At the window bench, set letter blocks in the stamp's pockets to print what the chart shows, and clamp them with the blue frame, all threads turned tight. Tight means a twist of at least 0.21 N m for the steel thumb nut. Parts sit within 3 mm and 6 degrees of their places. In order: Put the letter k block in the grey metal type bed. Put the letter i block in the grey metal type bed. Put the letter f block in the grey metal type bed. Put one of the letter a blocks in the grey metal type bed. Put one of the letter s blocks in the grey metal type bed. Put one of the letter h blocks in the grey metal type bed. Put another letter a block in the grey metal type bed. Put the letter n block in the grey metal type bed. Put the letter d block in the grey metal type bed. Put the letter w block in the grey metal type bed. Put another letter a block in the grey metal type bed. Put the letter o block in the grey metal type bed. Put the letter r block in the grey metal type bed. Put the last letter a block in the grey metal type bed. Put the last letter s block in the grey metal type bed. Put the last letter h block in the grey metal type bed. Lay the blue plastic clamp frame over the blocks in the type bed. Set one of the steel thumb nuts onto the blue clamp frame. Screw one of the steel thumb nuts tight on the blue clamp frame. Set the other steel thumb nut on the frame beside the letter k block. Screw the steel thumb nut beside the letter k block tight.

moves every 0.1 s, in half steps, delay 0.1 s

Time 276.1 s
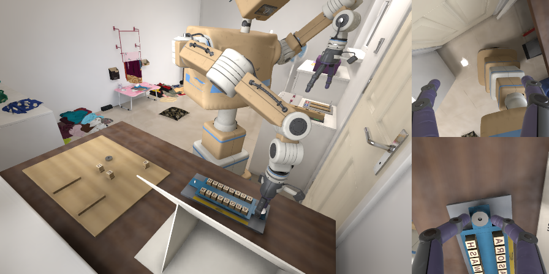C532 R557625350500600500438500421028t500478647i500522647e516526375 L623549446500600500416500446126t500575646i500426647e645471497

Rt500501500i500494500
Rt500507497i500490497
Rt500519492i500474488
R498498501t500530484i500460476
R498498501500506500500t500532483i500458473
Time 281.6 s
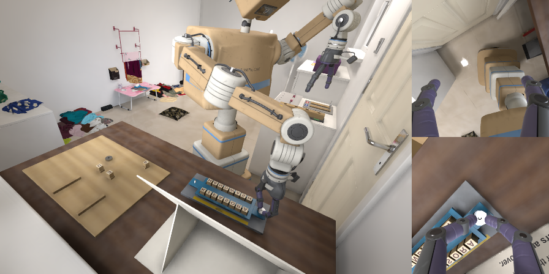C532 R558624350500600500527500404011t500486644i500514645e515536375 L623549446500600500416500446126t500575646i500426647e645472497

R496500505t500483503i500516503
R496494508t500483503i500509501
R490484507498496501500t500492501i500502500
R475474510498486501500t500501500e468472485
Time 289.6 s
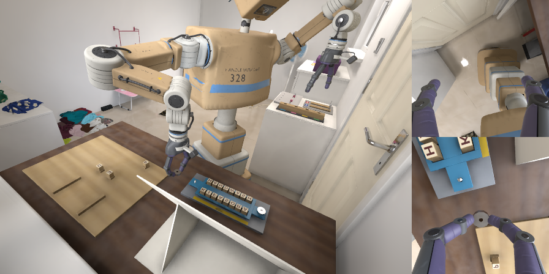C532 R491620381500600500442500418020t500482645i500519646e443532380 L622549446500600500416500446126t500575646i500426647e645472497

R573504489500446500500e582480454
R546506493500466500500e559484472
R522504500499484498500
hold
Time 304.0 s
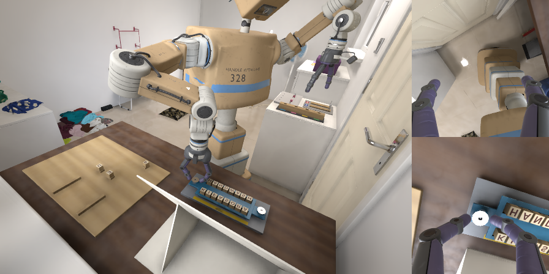C532 R502624379500600501600500499030t500477645i500523646e455532373 L622549446500600500416500446126t500575646i500426647e645472497

R499496503499384498500i500501500
R501496502499384498500
R501498502500386500500i500501500
R501498502500384500500e508496497
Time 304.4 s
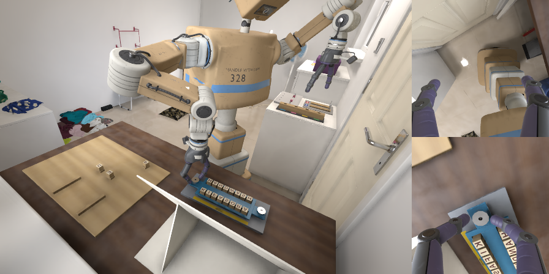C532 R502624379500600501569500572032t500475645i500524646e455531373 L622549446500600500416500446126t500575646i500426647e645472497

R499496503500382500500
R499496503499386498500
R499498503500386500500e508494497
R499498503498384501500
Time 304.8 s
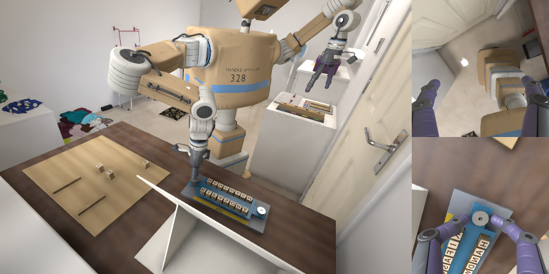C532 R502624379500600501494499600033t500475645i500525646e455530373 L622549446500600500416500446126t500575646i500426647e645472497

R501496502497382499500
R499496503499384498500
R499496503500384500500
R499498503500386500500e503494498
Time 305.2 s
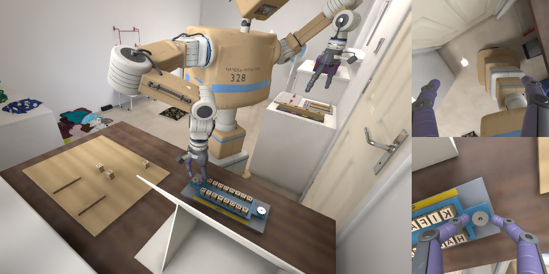C532 R502624379500600500428500570033t500475645i500525646e455530373 L622549446500600500416500446126t500575646i500426647e645472497

R501498502500386500500
R501496502500386500500
R499496503500384500500
R499498503500384500500e503494498
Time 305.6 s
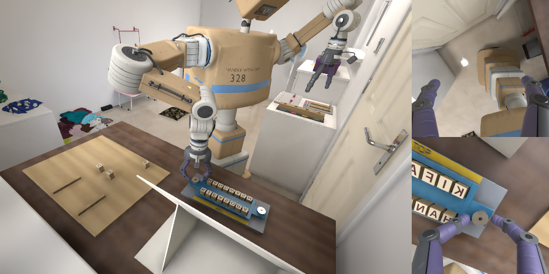C532 R502624379500600500401500485033t500475645i500525646e456529372 L622549446500600500416500446126t500575646i500426647e645472497

R499498503500384500500
R501498502500386500500
R501500502500392500500
R501502502499422498500
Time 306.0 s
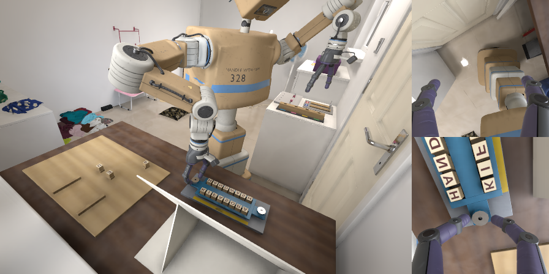C532 R502624379499600500436500423033t500475645i500525646e457529372 L622549446500600500416500446126t500575646i500426647e645472497

R499502503500458500500
R499502503500484500500
hold
hold
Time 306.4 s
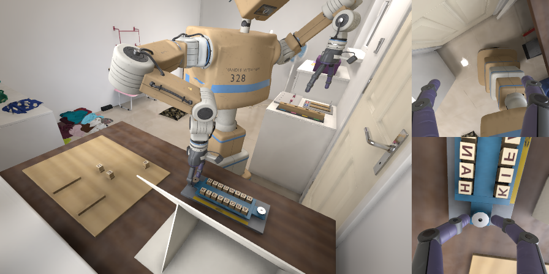C532 R502625379500600500460500408033t500475645i500525646e457529372 L622549446500600500416500446126t500575646i500426647e645472497

R499496503
Rt500504500i500496500
R499496503500498500500
R499496503500494500500i500496500
Rt500503500i500496500
Rt500504500i500496500
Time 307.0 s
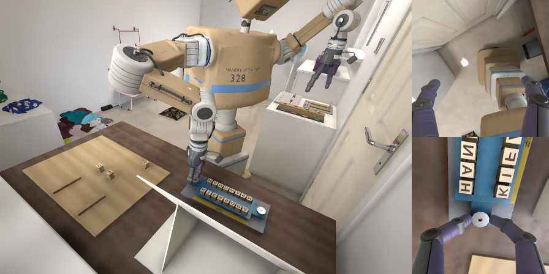C532 R502625379500600500462500408026t500479645i500521646e456529372 L622549446500600500416500446126t500575646i500426647e645472497

R501498502t500504499i500493498
R501498502500504500500t500515494i500476490e508492497
R501498502500524500500t500526487i500462478
R501496502500548500500t500529485i500458474
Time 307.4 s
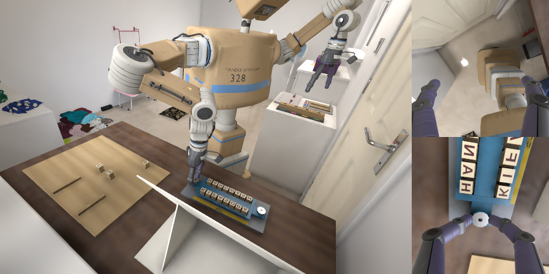C532 R502625379500600500460500408021t500481645i500519646e457528372 L622549446500600500416500446126t500575646i500426647e645471497

R499496503500578500500t500530484i500458474
R499496503500602500500t500529485
R501496502500616500500
R501496502498618501500
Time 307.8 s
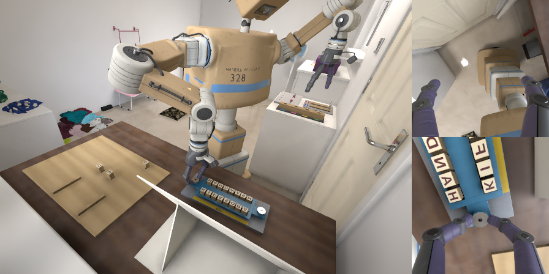C532 R502626379500600501415500447020t500481645i500518646e456530372 L622549446500600500416500446126t500575646i500426647e645472497

R499496503498616501500e502502499
R499496503500616500500
R498496501500618500500
R498496501500618500500e504498499
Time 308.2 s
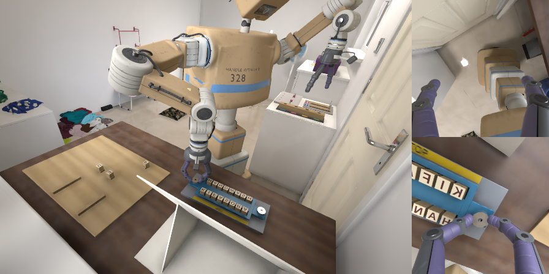C532 R502626379500600500404500528020t500481645i500518646e456531373 L622549446500600500416500446126t500575646i500426647e645472497

R499496503498620501500
R499496503500618500500
R499496503500618500500
R498496501501616502500
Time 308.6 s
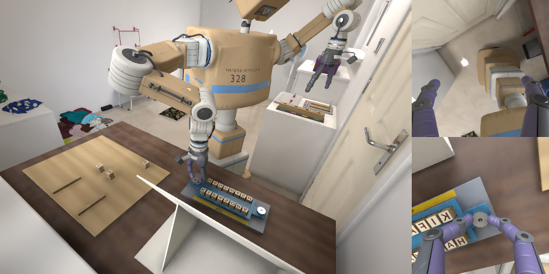C532 R502626379501600500457500590020t500481645i500518646e455531373 L622549446500600500416500446126t500575646i500426647e645472497

R499496503501620502500
R499496503500620500500e500500500
R499496503500616500500
R499496503500618500500
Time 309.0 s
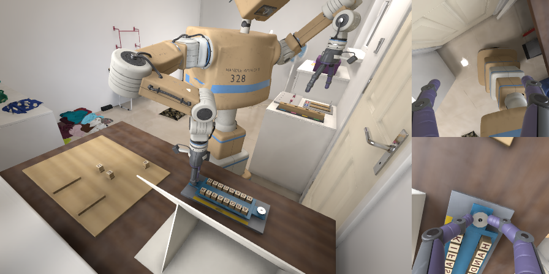C532 R502626379500600500529500596020t500481645i500518646e455532373 L622549446500600500416500446126t500575646i500426647e645472497

R499496503500620500500
R499496503500618500500
R499496503500616500500e504500499
R499496503500616500500
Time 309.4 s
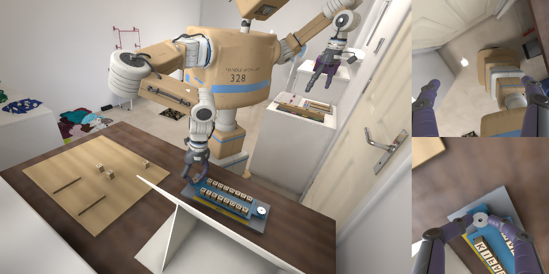C532 R502626379500600500591500541020t500481645i500518646e455533373 L622549446500600500416500446126t500575646i500426647e645472497

R499496503500618500500
R499496503500620500500
R499496503500620500500e504502499
R499496503500610500500
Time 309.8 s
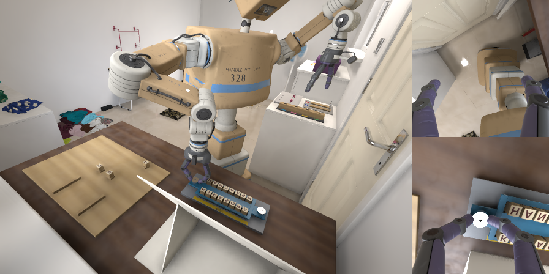C532 R502626379500600500587500450020t500482645i500518646e455533373 L622549446500600500416500446126t500575646i500426647e645472497

R499496503500570500500
hold
R499496503500504500500
hold
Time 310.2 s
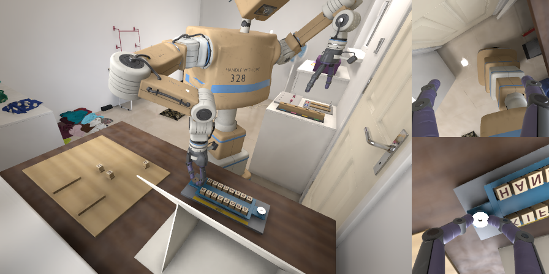C532 R502626379500600500559500419020t500482645i500518646e455534373 L622549446500600500416500446126t500575646i500426647e645472497

Rt500523490i500467483
R501492502t500508497i500488496
R501490502t500499500i500501500
R501490502t500497500i500503500
R499490503500494500500t500497500
